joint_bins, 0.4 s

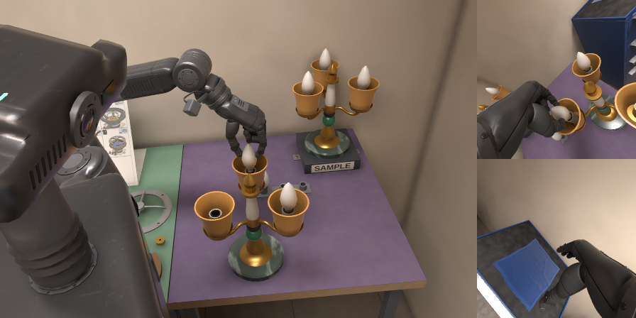R joints 18 109 19 87 108 -90 3, 338 -518 510, 0 0 -100, 100 0 0, 96, tips 15 -12 123, 21 106 124, 4 106 125, -13 107 122, -28 104 102. L joints 100 99 -87 128 97 -64 0, 331 352 267, 0 0 -100, -87 50 0, 15, tips 14 -26 124, 15 -67 125, 7 -44 71, -10 -41 65, -21 -41 58. Torso joints 376. Base. Camera 91 -308 811, 24 74 -62, 93 -37 -8

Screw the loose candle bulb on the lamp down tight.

128 128 128 128 128 128 128 255 128 128 128 128 128 128 128 128 128 128 128 128 128 128 128 128 128 128 128 128 128 128 0 123 125 128 133 131 128 128 128 128 128 128 128 128 128 128 128 128 128 128
